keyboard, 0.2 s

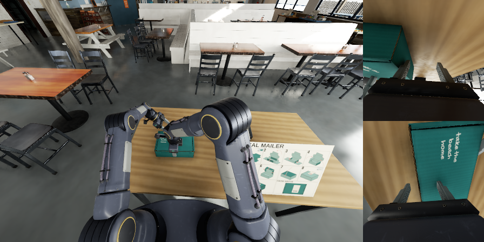R -39 654 393, 1 99 15, 4 -15 99, 70. L -99 682 593, 64 77 -3, 4 0 100, 70. Base. Head 0 46. Camera 743, 0 72 69, 100 0 0

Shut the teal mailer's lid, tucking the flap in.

R> f2 k1 x1
